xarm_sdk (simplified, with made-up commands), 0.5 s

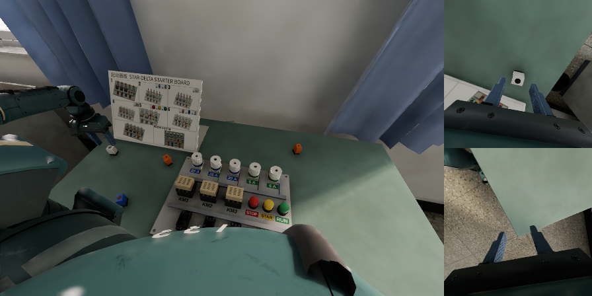R 300 -449 170, 0 1 -100, 100 0 0, 50. L 331 666 75, 2 -1 -100, -38 93 -2, 50. Base. Head 25 47. Camera 102 34 549, 62 29 -73, 42 -91 0
right.set_servo_cartesian([299.9, -449.0, 170.0, 179.9, -0.4, 89.9])
right.set_gripper_position(388)
left.set_servo_cartesian([331.3, 666.3, 74.9, -179.1, 1.0, -157.9])
left.set_gripper_position(386)
base.move(0.0, 0.0, 0.0)
head.move(24.9, 47.0)

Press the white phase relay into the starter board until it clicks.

left.set_servo_cartesian([332.5, 666.9, 39.8, -179.1, 0.9, -157.9])
left.set_gripper_position(309)
base.move(0.0, 0.1, 0.0)
